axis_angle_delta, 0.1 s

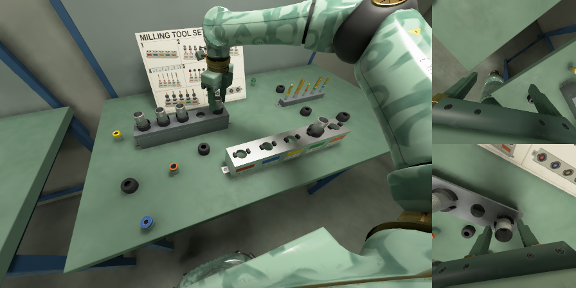R 610 -171 109, 0 1 -100, 59 -81 -1, 53. L 430 392 180, 0 0 -100, 66 -75 0, 110. Base. Camera 194 -24 421, 59 -20 -78, -32 -95 0

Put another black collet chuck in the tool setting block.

right position: 0.1 0.0 -0.1; gripper: 1.3
left position: 0.0 0.0 0.0
base: 0.0 0.0 0.0
